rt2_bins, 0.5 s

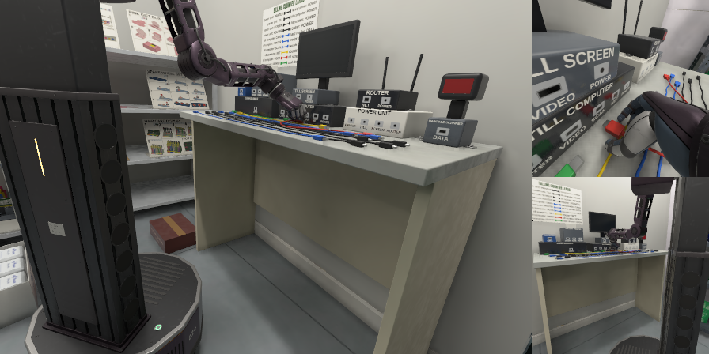R 396 -507 868, 48 -23 -85, -44 -90 0, 21, tips 13 16 104, 13 63 105, 5 36 62, -9 34 54, -19 34 48. Base. Camera -562 -605 939, 93 20 -31, 23 -97 6

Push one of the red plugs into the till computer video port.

0 114 135 139 128 128 128 189 128 128 128 128 128 128 128 128 128 128 128 129 129 128 129 128 128 128
